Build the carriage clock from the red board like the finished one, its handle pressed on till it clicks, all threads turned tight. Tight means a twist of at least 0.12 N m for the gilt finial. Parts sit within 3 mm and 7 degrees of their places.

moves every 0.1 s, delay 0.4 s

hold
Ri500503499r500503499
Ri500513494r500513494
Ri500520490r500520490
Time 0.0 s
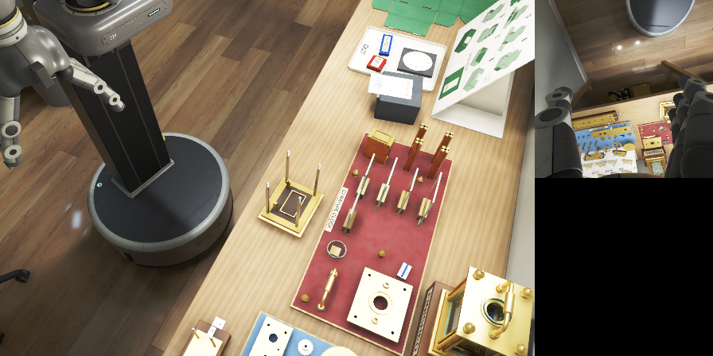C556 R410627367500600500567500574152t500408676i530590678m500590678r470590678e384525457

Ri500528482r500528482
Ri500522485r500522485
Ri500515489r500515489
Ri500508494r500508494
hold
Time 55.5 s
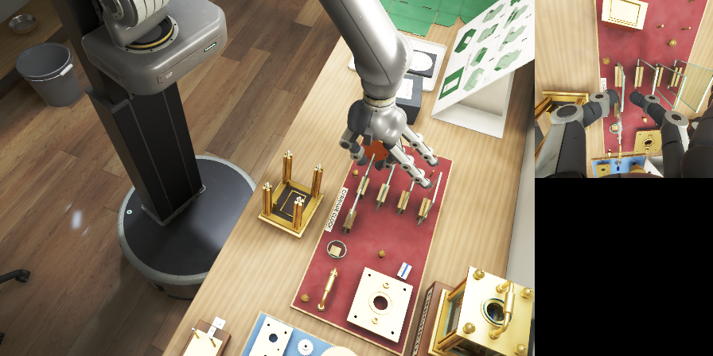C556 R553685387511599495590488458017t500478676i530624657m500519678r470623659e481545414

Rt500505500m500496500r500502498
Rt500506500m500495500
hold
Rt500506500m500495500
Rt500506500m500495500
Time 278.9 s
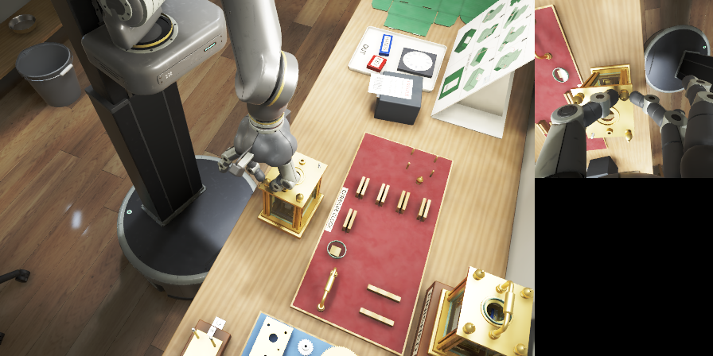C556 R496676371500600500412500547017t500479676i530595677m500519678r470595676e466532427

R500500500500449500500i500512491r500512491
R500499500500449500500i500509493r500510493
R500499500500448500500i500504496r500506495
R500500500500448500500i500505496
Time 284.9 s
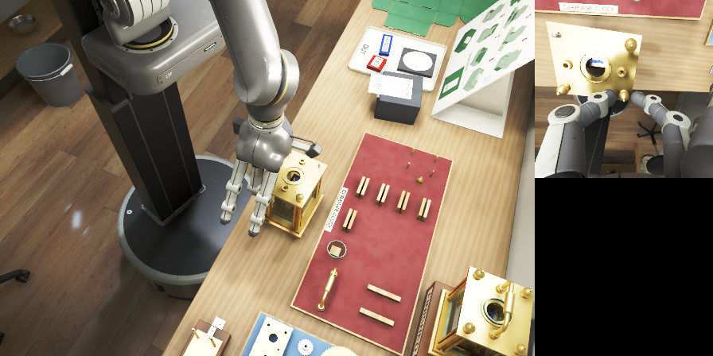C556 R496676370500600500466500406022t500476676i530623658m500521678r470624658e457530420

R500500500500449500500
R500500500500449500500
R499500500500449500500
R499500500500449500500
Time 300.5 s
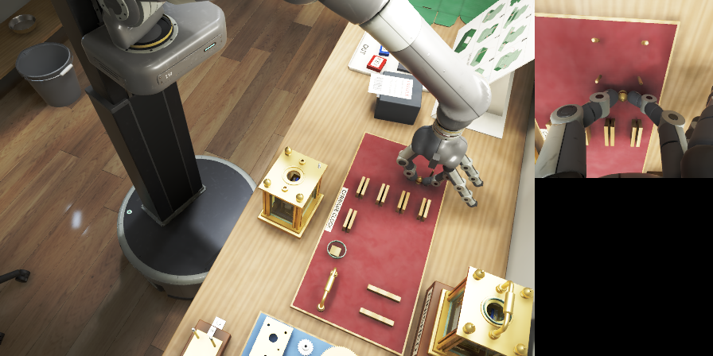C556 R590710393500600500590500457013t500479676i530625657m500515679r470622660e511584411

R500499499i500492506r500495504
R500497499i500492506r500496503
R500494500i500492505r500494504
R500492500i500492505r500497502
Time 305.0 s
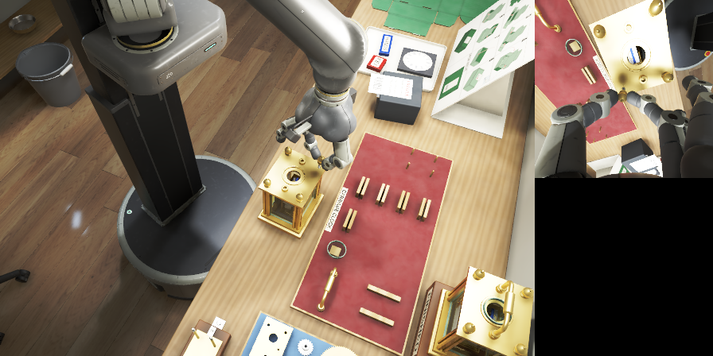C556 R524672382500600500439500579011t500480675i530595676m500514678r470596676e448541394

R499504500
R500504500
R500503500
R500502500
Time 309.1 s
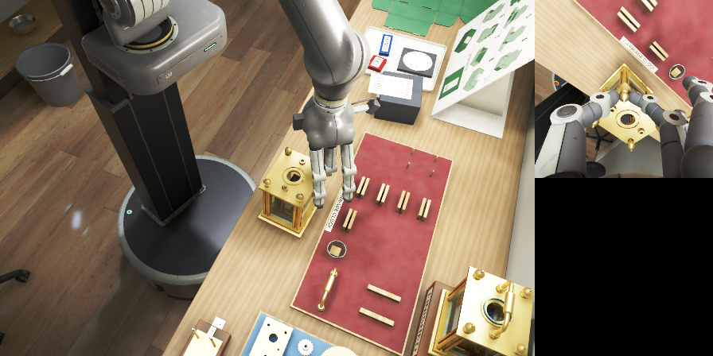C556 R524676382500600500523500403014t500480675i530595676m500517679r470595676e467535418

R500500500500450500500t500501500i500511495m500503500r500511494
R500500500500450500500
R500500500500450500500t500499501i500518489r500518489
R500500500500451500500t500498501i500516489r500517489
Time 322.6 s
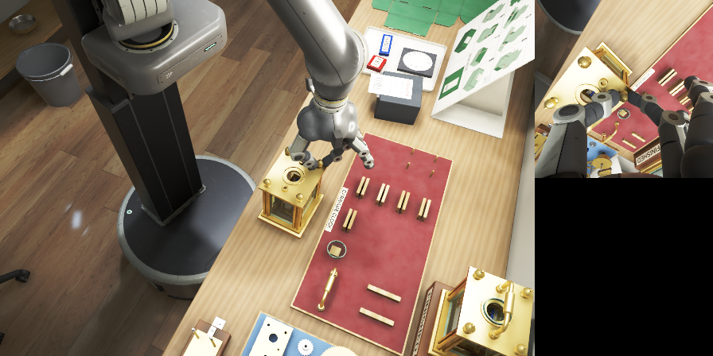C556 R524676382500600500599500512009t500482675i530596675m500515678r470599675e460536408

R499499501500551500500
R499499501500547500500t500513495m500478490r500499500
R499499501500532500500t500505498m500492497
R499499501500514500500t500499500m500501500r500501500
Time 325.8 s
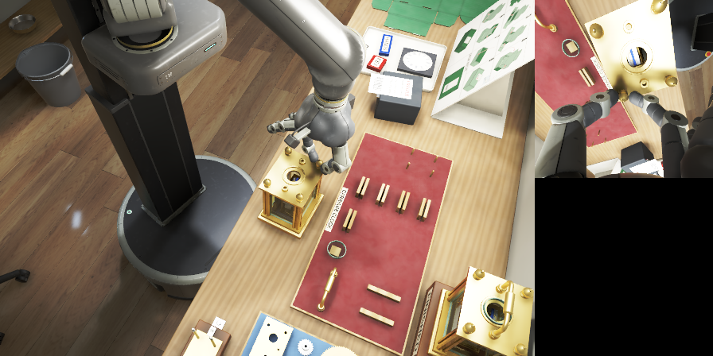C556 R524676382500600500438500579014t500480676i530625657m500517678r470623659e450543393

R500500500500541500500i500492506m500475487r500493505
R500499500500550500500t500519492i500492506m500474487r500495504
R500499500500551500500i500492506r500498501
R499499500500551500500i500492505r500499500
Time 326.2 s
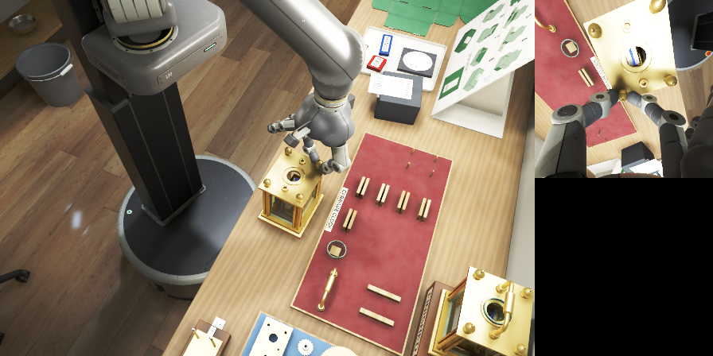C556 R524676382500600500444500583010t500481675i530621660m500515677r470618663e451542394

R499499500500550500500i500492505e506495511
R499499500500550500500i500492505r500495503
R499499500500551500500i500492505r500493504
R499499501500551500500i500492505r500493504
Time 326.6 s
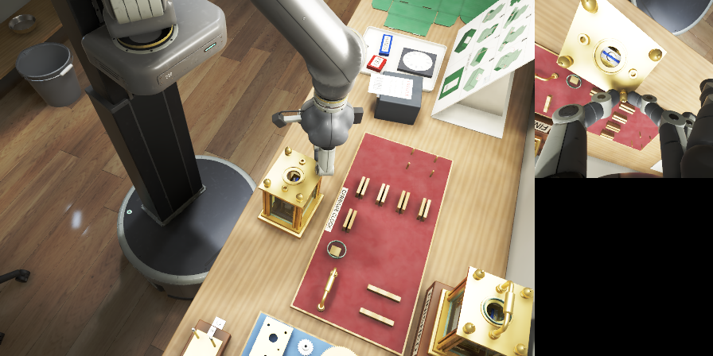C556 R524676382500600500516500599009t500482675i530612667m500515677r470609670e454539400

R499499501500551500500
R499499501500551500500r500496502
R499499501500550500500
R499499501500550500500
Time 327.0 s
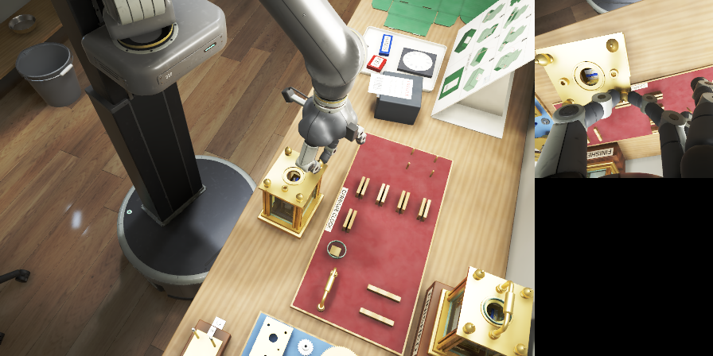C556 R524676382500600500581500558009t500482675i530603673m500515677r470603673e458537406

R499499501500551500500m500473487r500497501
R499499501500551500500
R500499501501551500500
R500499501500551500500t500517493i500500499r500498501
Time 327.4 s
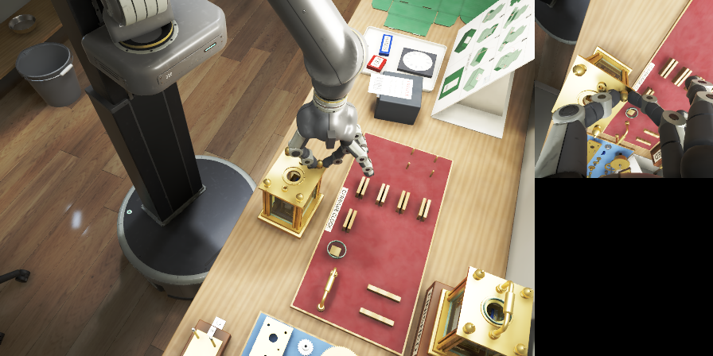C556 R524676382500600500599500484009t500483675i530598675m500515677r470599675e462536411

R500499501500547500500t500513495m500479491
R500499501500531500500t500504498i500501500m500493497r500499500
R499499501500514500500t500499500i500501500m500501500r500501499
R499499500500503500500t500498500m500502500
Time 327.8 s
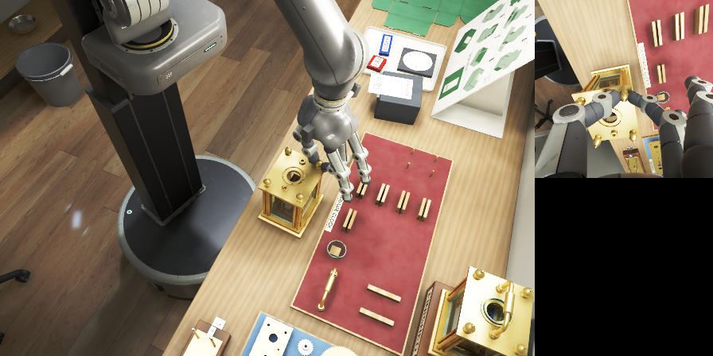C556 R524676382500600500557500418009t500483675i530598675m500515678r470596676e465535416

R500500500500494500500t500497500m500502500
R500500500500475500500t500496500m500502500r500501500
R500500500500458500500t500497500e492501488
R499500500500451500500t500499500
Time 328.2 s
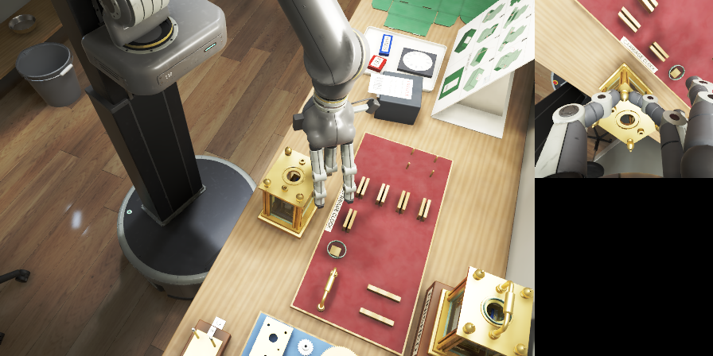C556 R524676382500600500521500402013t500482675i530599675m500518678r470595676e466535418

R499500500500450500500t500499500i500513493m500502499r500513493
R500500500500450500500t500499500i500519488r500517490
R500500500500450500500t500498500i500518487m500501500r500516490
R500500500500450500500r500515489
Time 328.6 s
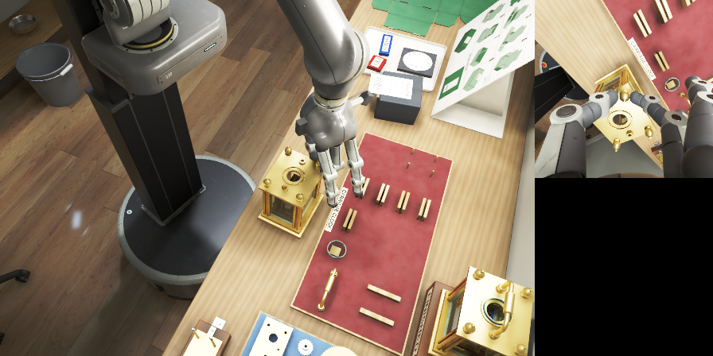C556 R524676382500600500554500416018t500479675i530598675m500520678r470597675e465535416

R500500500500450500500i500508493r500511492
R500500500500450500500t500499501r500508494
R500500499500451500500i500508494r500504497
R500500499500451500500i500508494r500502498
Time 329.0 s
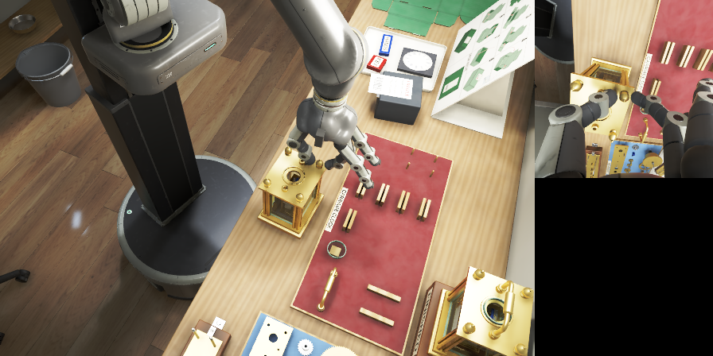C556 R524676382500600500598500478020t500478675i530613667m500521678r470611667e461536411

R500500500500450500500i500508494r500502498
R500500500500450500500
R500500500500450500500i500504496e490506484
R500500500500451500500i500502498
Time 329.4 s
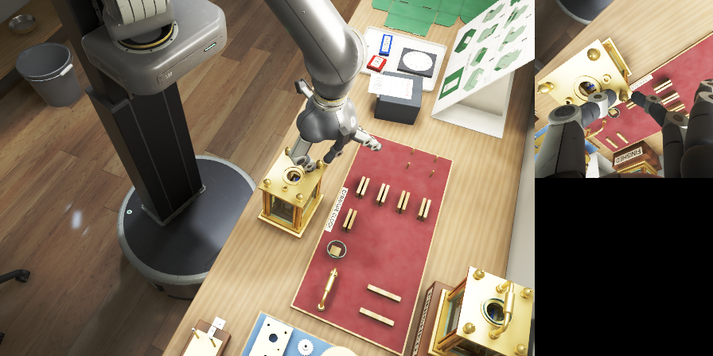C556 R524676382500600500585500552022t500476676i530616665m500521678r470622659e458537406

R499500500500451500500i500503497
R500500500500450500500i500504496
R500500500500453500500t500505500i500503497m500496500
R500501500500468500500t500506500m500495500
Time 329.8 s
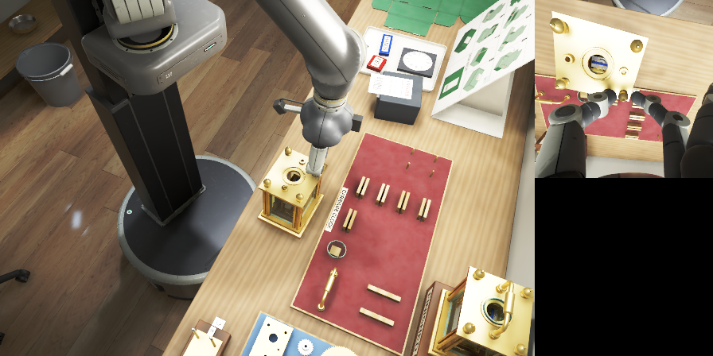C556 R524676382500600500514500599022t500476676i530622659m500521678r470624657e453540398

R500500500500484500500m500495500
R500500501500494500500t500503500m500495500
R500500501t500500499m500498500
Rt500508497i500502498m500490496r500498502
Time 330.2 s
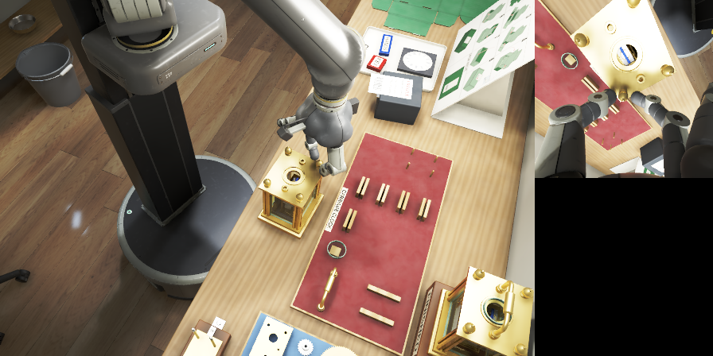C556 R524676382500600500446500584019t500478676i530622660m500520678r470624657e450543393

Rt500516494i500499501m500480491r500493506
R500500500500504500500t500521491i500495504m500472486
R500500500500522500500i500493506r500492506
R500500501500541500500i500492506m500472486r500492506
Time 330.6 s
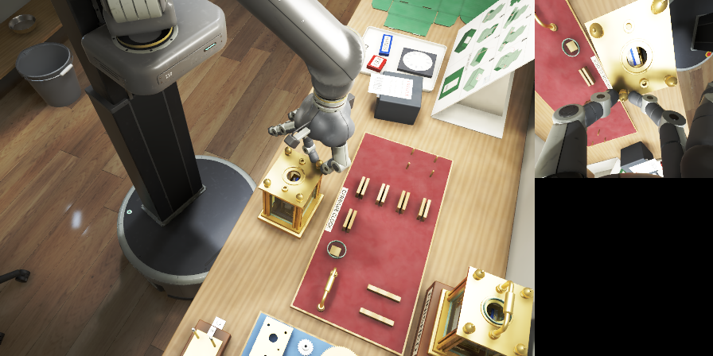C556 R524676382500600500438500579013t500480676i530621660m500516678r470624657e449543392

R500499501500550500500i500493505r500492506
R499499501500551500500i500495504r500492505
R499499501500551500500r500492505
R500499501500551500500r500492505
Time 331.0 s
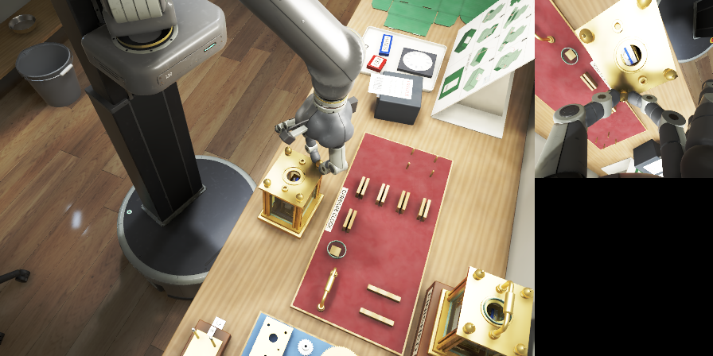C556 R524676382500600500467500594010t500482676i530614666m500515678r470615665e451541395

R500499501500550500500r500492505
R500499501500550500500i500499500r500492504
R499499501500551500500
R499499501501551500500i500497501
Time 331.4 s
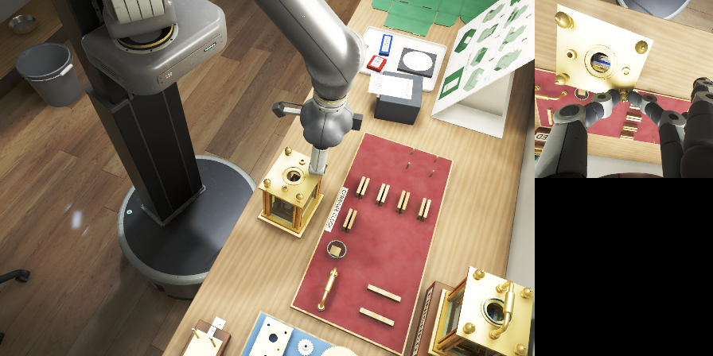C556 R524676382500600500544500590009t500482676i530608670m500515678r470606671e455538401

R499499501501551500500i500494503r500496502
R500499500500551500500i500493504
R500499501500551500500i500493504r500497501e506498510
R499499501500550500500
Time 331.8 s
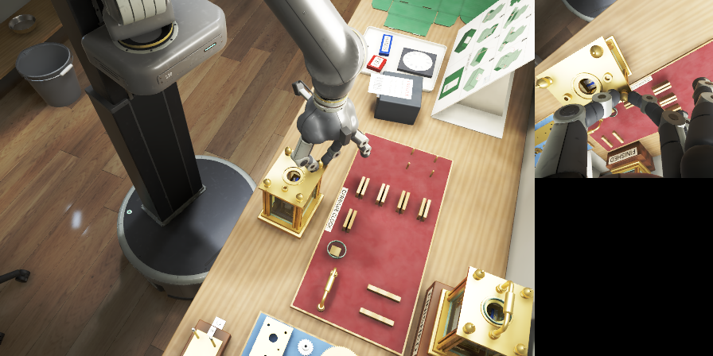C556 R524676382500600500595500532009t500482676i530607671m500515678r470598675e459537407

R499499501500550500500
R500499501500551500500
R500499501500551500500
R499499501500547500500t500514494i500499500m500478490
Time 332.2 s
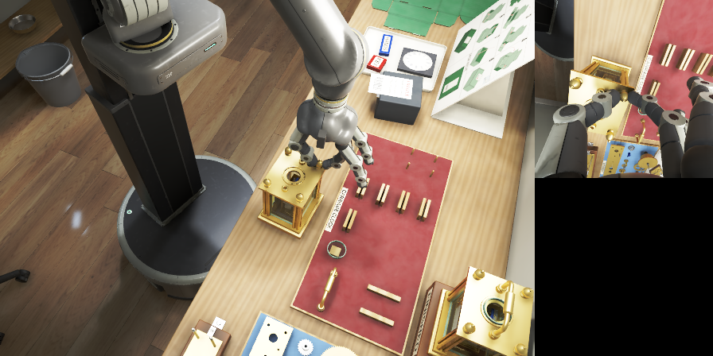C556 R524676382500600500590500456009t500483675i530599675m500515678r470594676e462536412

R499499501500531500500t500505498m500492497
R500499501500514500500t500499500i500501500m500501500
R500499501500503500500t500498500i500501500m500502500
R499500500500494500500t500496500m500502500
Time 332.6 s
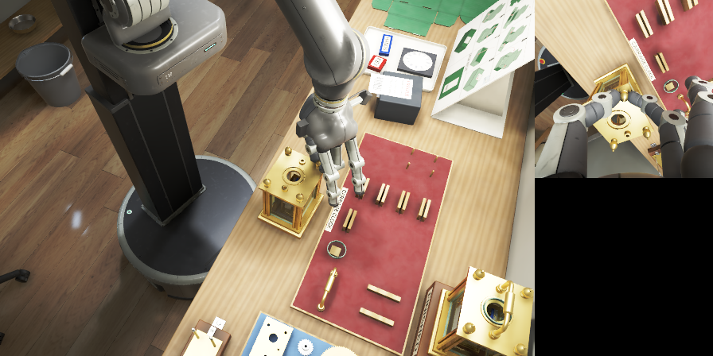C556 R524676382500600500534500406010t500483675i530598675m500515678r470594676e466535417

R499500500500476500500t500495500m500502499
R500500500500458500500t500497500m500502499
R500500499500451500500t500498500
R500500499500450500500m500501500
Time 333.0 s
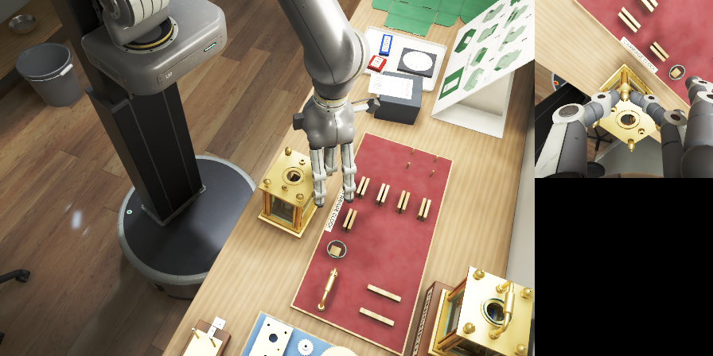C556 R524676382500600500525500403015t500481675i530599675m500519678r470594676e466535418

R500500500500450500500t500499500i500513492r500514493
R500500500500450500500t500499500i500519488r500517491
R499500500500450500500i500519487r500517490e490503486
R499500500500450500500i500512491r500515490
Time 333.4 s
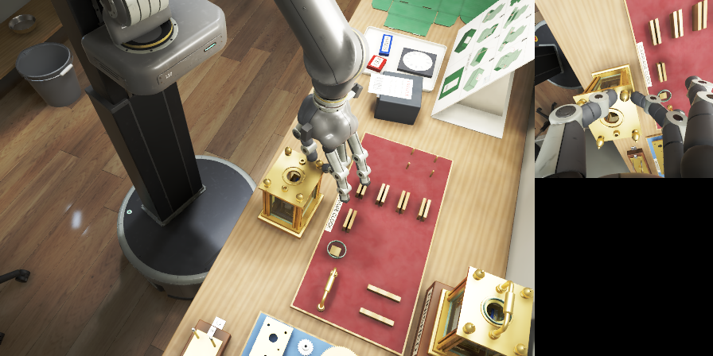C556 R524676382500600500582500442020t500478676i530599675m500521678r470594676e463535413

R499500500500451500500i500507494r500512492
R500500500500450500500i500505496r500509493
R501500500500450500500i500504497r500506495
R500500499500451500500i500503497
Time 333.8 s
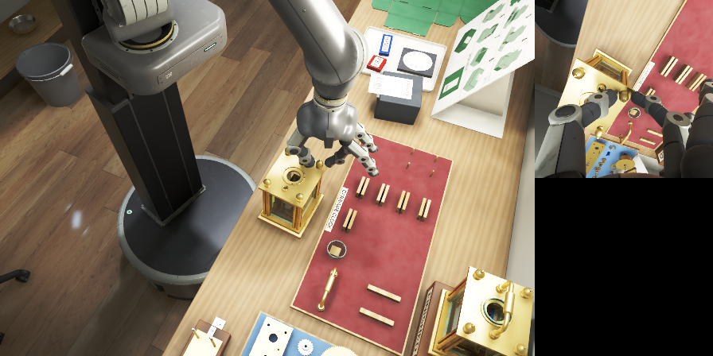C556 R524676382500600500599500517020t500477675i530618663m500521678r470613666e459537408

R500500499500450500500r500503497
R500500500500450500500
R500500500500450500500i500505496
R500500500500450500500i500505496
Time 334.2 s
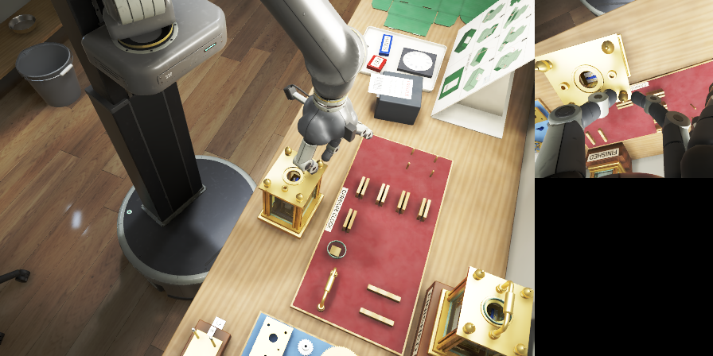C556 R524676382500600500566500575020t500477675i530623658m500521678r470622659e457538404

R500500500500451500500
R500500500500454500500t500503500m500497500
R500500500500468500500t500504500m500496500
R500500500500484500500
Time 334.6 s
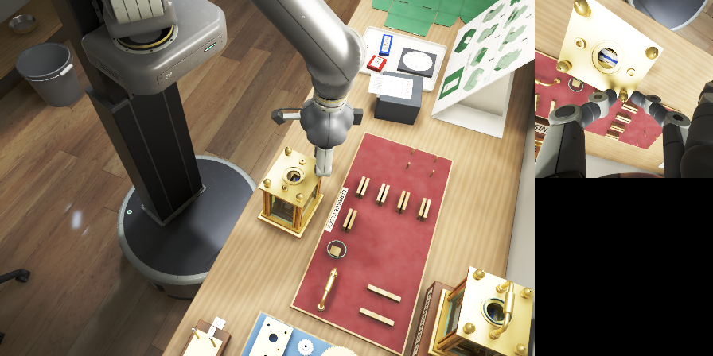C556 R524676382500600500485500599020t500477675i530622660m500521678r470624657e452541397

R500500500500494500500t500504500m500496500
Rt500499500m500496500
Rt500499500m500501500
Rt500506498i500499501m500490496r500498503
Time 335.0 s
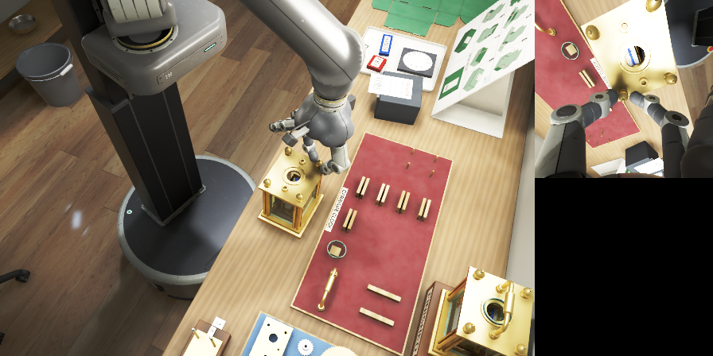C556 R524676382500600500440500580016t500479675i530624657m500518678r470624657e450542393

R500500500500504500500t500514494i500495504m500480491r500495504
R500500500500522500500t500519492i500492507m500473487r500493506e503498503
R500500500500541500500i500492506r500492506
R500500500500550500500t500518493i500492506r500492506
R500500501500551500500i500492506r500492506
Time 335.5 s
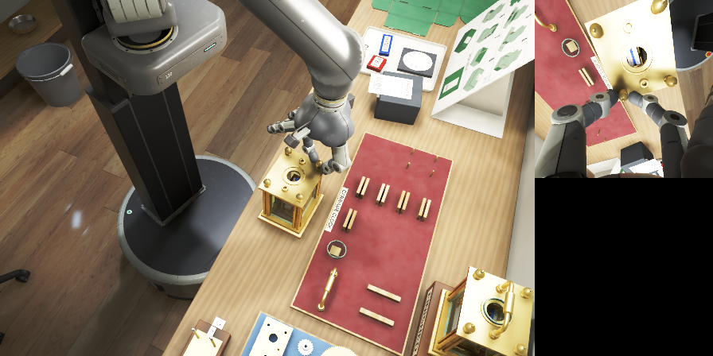C556 R524676382500600500438500579013t500480676i530624657m500516678r470624657e450543393

R500500500500551500500t500517493i500492505r500492505
R500500500500550500500i500492505r500492505
R500500500500551500500i500492505r500492505
R500500500500551500500i500492505r500492505
